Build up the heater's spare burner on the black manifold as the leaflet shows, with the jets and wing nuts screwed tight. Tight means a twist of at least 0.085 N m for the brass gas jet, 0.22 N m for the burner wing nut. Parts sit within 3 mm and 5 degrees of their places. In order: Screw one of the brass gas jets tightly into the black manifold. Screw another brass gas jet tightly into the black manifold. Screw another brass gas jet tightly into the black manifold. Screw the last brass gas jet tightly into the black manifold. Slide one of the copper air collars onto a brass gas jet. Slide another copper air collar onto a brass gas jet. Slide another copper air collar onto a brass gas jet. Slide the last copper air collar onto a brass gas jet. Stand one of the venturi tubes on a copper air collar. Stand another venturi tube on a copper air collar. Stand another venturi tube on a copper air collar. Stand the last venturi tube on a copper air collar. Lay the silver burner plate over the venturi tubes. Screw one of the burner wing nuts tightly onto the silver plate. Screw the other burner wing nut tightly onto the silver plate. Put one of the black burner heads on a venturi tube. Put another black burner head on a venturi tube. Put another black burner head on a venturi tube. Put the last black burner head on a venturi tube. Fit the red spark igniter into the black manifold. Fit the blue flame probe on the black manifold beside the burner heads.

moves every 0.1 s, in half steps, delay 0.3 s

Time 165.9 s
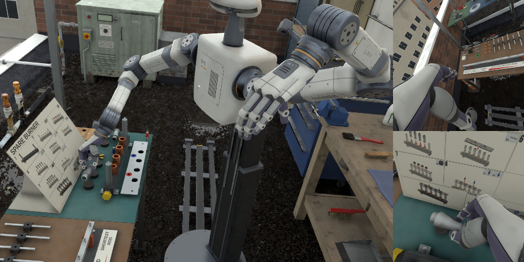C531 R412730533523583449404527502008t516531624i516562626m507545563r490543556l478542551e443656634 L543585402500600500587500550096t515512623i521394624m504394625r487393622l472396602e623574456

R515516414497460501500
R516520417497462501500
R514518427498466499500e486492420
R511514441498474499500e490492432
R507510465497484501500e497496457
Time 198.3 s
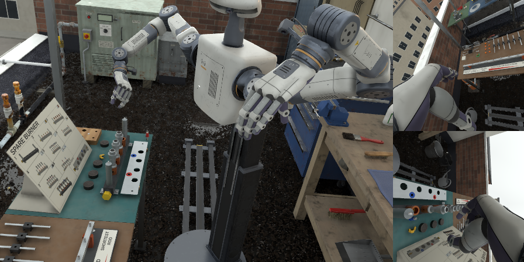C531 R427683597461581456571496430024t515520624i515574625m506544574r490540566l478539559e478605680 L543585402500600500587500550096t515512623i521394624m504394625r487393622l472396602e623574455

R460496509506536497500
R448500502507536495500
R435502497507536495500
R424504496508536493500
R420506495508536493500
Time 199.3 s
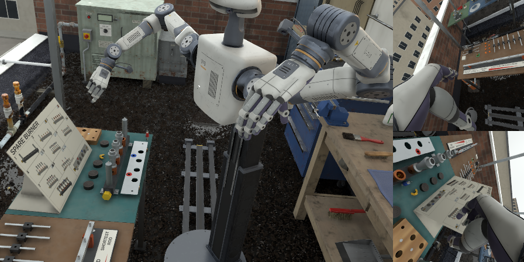C531 R399683603452588497512503401024t515520624i515574625m506544574r490540566l478539560e473603677 L543585402500600500587500550096t515512623i521394624m504394625r487393622l472396602e623574456

R424550516499538497500
R426556520499538497500
R427560523498540496500
R427564523497540498500
R427568523496538500500
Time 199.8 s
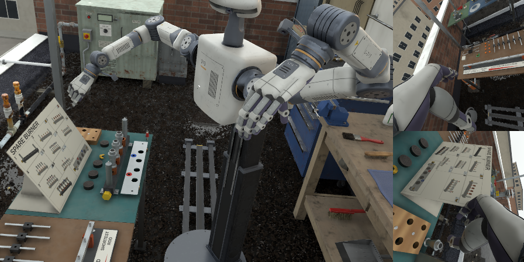C531 R378694607458590513478503402024t515520624i515574625m506544574r490540566l478539560e462616672 L543585402500600500587500550096t515512623i521394624m504394625r487393622l472396602e623574456

R430570525497536501500
R435568525497536501500e469554454
R447556520497530501500
R459542516497522501500
R479522509500512500500
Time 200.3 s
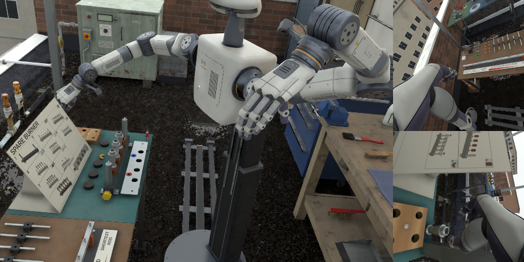C531 R360711614466591523446501416024t515520624i515574625m506544574r490540566l478539560e454634663 L543585402500600500587500550096t515512623i521394624m504394625r487393622l472396602e623574455

hold
hold
hold
R500510500t500503500i500498500
R497522501t500506499i500495499m500500498r500500498l501500498
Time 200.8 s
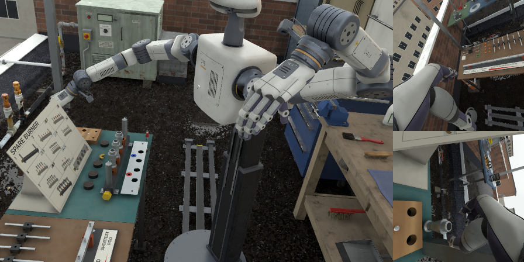C531 R353718617469592526435500424024t515520624i515574625m506544574r490540566l478539560e450641656 L543585402500600500587500550096t515512623i521394624m504394625r487393622l472396602e623574455

R499528502t500502500i500499500m501500500r499500500l501500500
R499526502t500505499i500496499m500500498r500500498l500500499
R500522500t500501500i500500501m500500501r500500501l500500501
R500514500t500504500i500496500m500500499r500500499l500500499
R500508500t499497501i499502501m500500502r500500501l500500501
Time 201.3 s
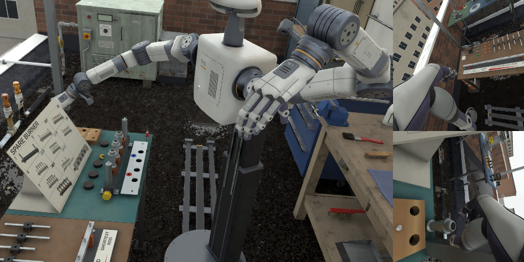C531 R353722617469591526435500424019t515524624i516571625m507544573r490540565l479539559e449643654 L543585402500600500587500550096t515512623i521394624m504394625r487393622l472396602e623574455

Rr500500501
Rt500496500
hold
Rt500506500i500493500
Rt500511500
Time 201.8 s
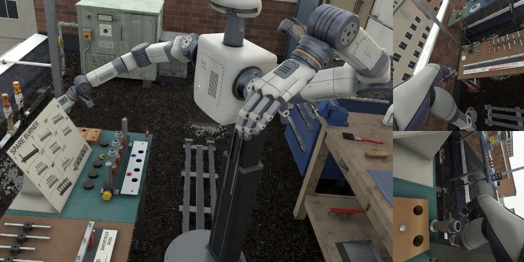C531 R353725617469591526435500424019t515523625i515572626m506543574r490540566l478539560e449645653 L543585402500600500587500550096t515512623i521394624m504394625r487393622l472396602e623574455

Rt500507500i500493499
Rt500505500i501494500
Rt500503499i501493498m500500499
Rt501509497i502488497m500500497r500500497l501500498
R500496500t501514495i502485495
R501476498m500500497r500500497l501500497
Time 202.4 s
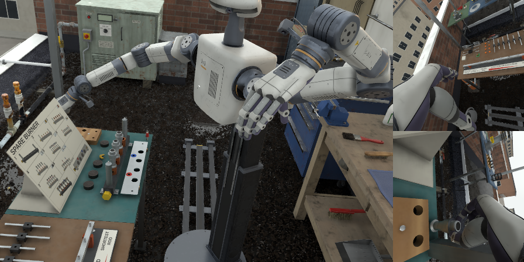C531 R353725617469591526435500424011t515529625i515566626m506543574r490540566l478539560e449645653 L543585402500600500587500550096t515512623i521394624m504394625r487393622l472396602e623574455

R505452499500498500500t501515496i502485496m500500497r500500497
R527432490500488500500m500500497r500500497l501500498
R550420481500476500500m500500497r500500497l500500498
R567422476500468500500
R573426473498466499500m500500497r500500497l500500498
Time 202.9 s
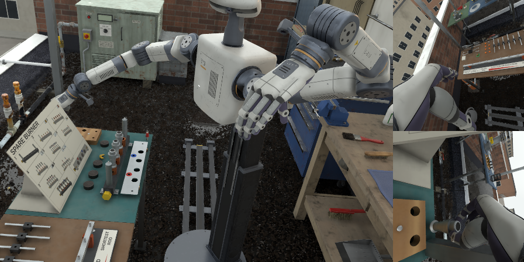C531 R353721617469591526436500423009t515529624i515564625m507544570r490540562l479539557e450642655 L543585402500600500587500550096t515512623i521394624m504394625r487393622l472396602e623574455

R577434470499464497500
R580440470499462497500m500500497r500501498l500501498
R583450472499462497500
R587458474499462497500m500501498l500501498
R591470474499462497500m500501498r499501499
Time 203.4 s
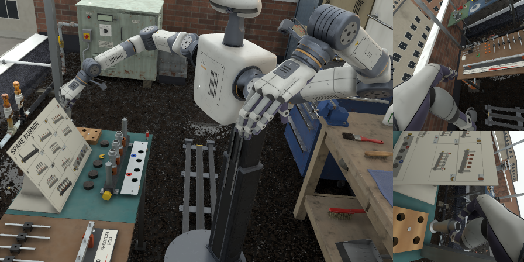C531 R369701610463591517458500409009t515529624i515564626m507544566r491540558l479539554e457626668 L543585402500600500587500550096t515512623i521394624m504394625r487393622l472396602e623574455

R593480475499464497500
R592494477499464497500
R589504477499462497500r500502499l500501500
R586510478498462499500
R585514480498462499500
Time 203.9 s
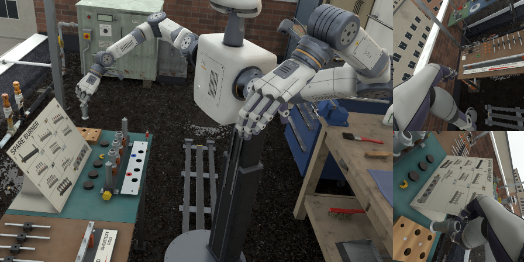C531 R392691603461592504491501400010t515529624i515564626m507545563r490541557l478541551e465611674 L543585402500600500587500550096t515512623i521394624m504394625r487393622l472396602e623574455

R586520478500464500500
R587526474500464500500
R588530472498464499500
R584532470497466501500
R571530474499474502500
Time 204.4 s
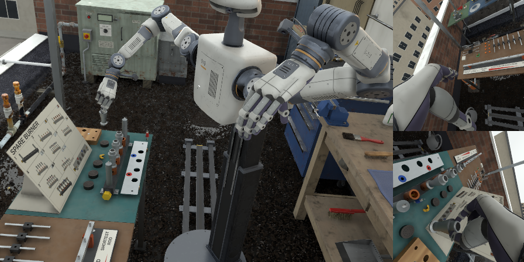C531 R415694597462592491524500403010t515529624i515564626m507545563r490543556l478542551e469605676 L543585402500600500587500550096t515512623i521394624m504394625r487393622l472396602e623574455

R550522481500482500500
R527512490
R509504496498496499500
hold
R500498500500500500500
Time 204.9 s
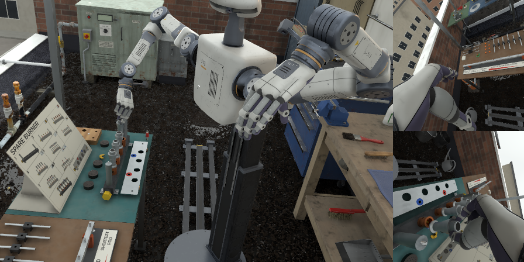C531 R434701590464591480548500412010t515529624i515564626m507545563r490543556l478542551e468607675 L543585402500600500587500550096t515512623i521394624m504394625r487393622l472396602e623574455

hold
hold
R500500500
R501504498
R500510496
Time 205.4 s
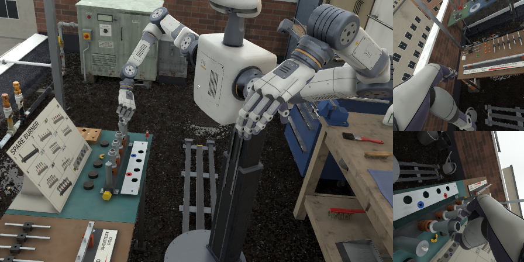C531 R436702589465591480550500413010t515529624i515564626m507545563r490543556l478542551e468607675 L543585402500600500587500550096t515512623i521394624m504394625r487393622l472396602e623574455

R499512497
R500510500
R500510500
R500512500
R500512500
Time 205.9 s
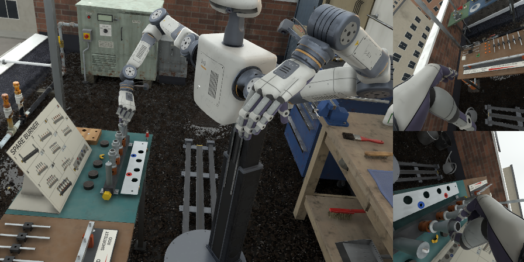C531 R436703588465591480550500413010t515529624i515564626m507545563r490543556l478542551e467609675 L543585402500600500587500550096t515512623i521394624m504394625r487393622l472396602e623574455

R500510500
R500506500
hold
R502502501
R500500500
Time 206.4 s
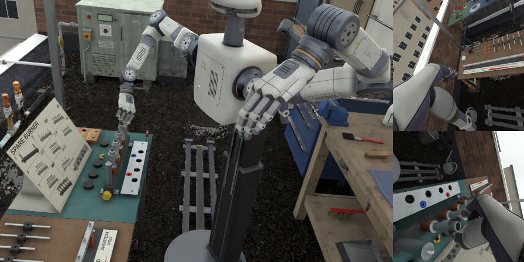C531 R435706588465591480550500413010t515529624i515564626m507545563r490543556l478542551e466611675 L543585402500600500587500550096t515512623i521394624m504394625r487393622l472396602e623574455

hold
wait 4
Rt501507498i501492498
R500498500t500499500i500499500
R500496500t500498500i500502500
R500492500t500496500i500504500
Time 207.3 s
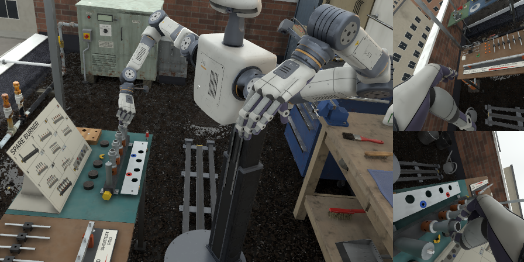C531 R436706588465591480550500413010t515529624i515564626m507545563r490543556l478542551e467611675 L543585402500600500587500550096t515512623i521394624m504394625r487393622l472396602e623574455

R500482500t500493500i500509500m500500502r500499502l500499501
R501468498i500507500m500499507r500500504l500500503
R500448496t500497500i500504499m500498507r500499504l500499503
R500434488i500500499m499499507r500498506l501498506
R498446467t500501500m499500505r500498505
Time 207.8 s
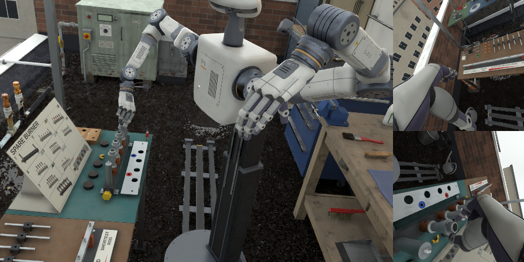C531 R436703588465591480550500413020t515523624i515571626m507545564r490542557l478541552e467609675 L543585402500600500587500550096t515512623i521394624m504394625r487393622l472396602e623574455

R500472444r500499504l500500503
R500494444r500500502l500500502
R498504455m500500501r500500502
R498504476
R502502492
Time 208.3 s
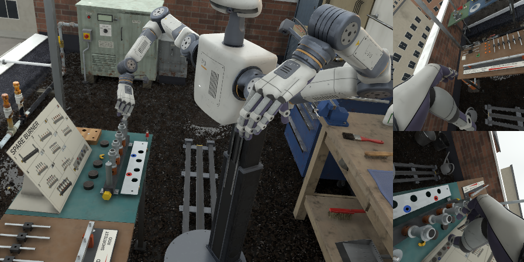C531 R436692580465591480550500413021t515522624i515573625m506543573r490540565l478539558e468607675 L543585402500600500587500550096t515512623i521394624m504394625r487393622l472396602e623574456

hold
hold
hold
hold
B500500496
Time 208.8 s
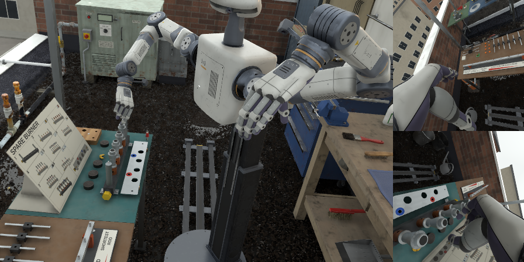C531 R436692576465591480550500413021t515522624i515573625m506543574r490540566l478539559e465612674 L543585402500600500587500550096t515512623i521394624m504394625r487393622l472396602e623574455

B500500484
B500500468
B500500452
B500500440
B500500434
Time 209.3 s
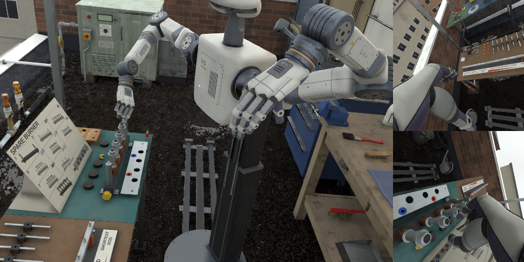C531 R436692579464591481547500412021t515522624i515573625m506543574r490540566l478539559e467612675 L538585402500600500588500547096t515512623i521394624m504394625r487393622l472396602e621574454

B500500432
R500500500 B500501435
B500501444
B500500455
B500500470
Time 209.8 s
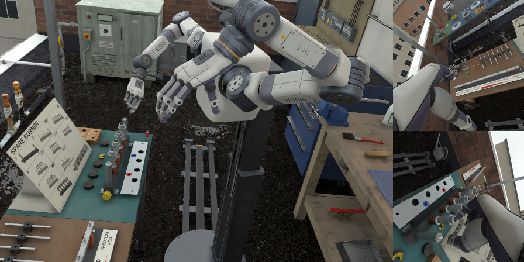C531 R444693606461591489525500403021t515522624i515573625m506543574r490540566l478539559e494612691 L501585410500600500597500525096t515512623i521394624m504394625r487393622l472396602e596574442

B500500486
hold
hold
hold
hold
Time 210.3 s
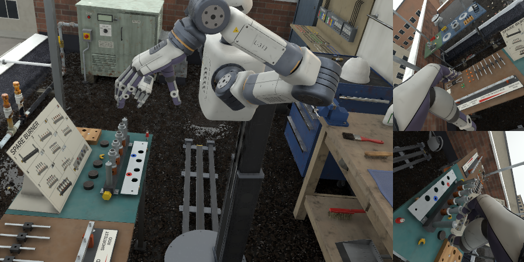C531 R450693619460591494513499401021t515522624i515573625m506543574r490540566l478539559e514612698 L484585417500600500599500513096t515512623i521394624m504394625r487393622l472396602e578574436

hold
hold
Rt500497501i500504501m500500504
Rt500487502i501512502m499503519
Rt500476501i504524501m499522541
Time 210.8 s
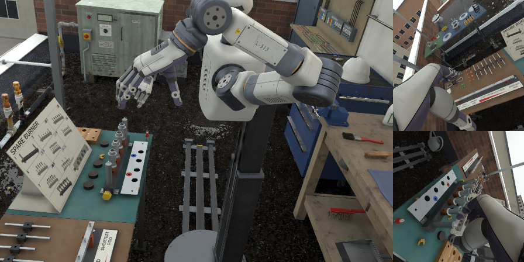C531 R450692618460591494513500401021t515522624i515573625m506543574r490540566l478539559e514612698 L484585416500600500599500514096t515512623i521394624m504394625r487393622l472396602e578574436

Rt501472498i505523499m499548545
Rt501479497i504516498m501558530
Rt500489497i505510497m501537509
Rm501520500
hold
